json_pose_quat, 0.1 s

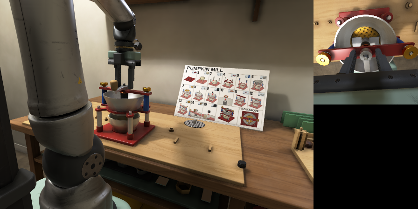R 363 90 1008, 0 0 -100, 0 -100 0, 42. Base. Camera -199 -274 1117, 89 37 -26, 39 -92 5
{"arm": {"position": [0.363, 0.090, 1.008], "rotation": [0.000, 1.000, 0.001, 0.001], "gripper": 0.042}, "base": [0.000, 0.000, 0.000]}

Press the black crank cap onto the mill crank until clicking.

{"arm": {"position": [0.363, 0.090, 1.011]}}
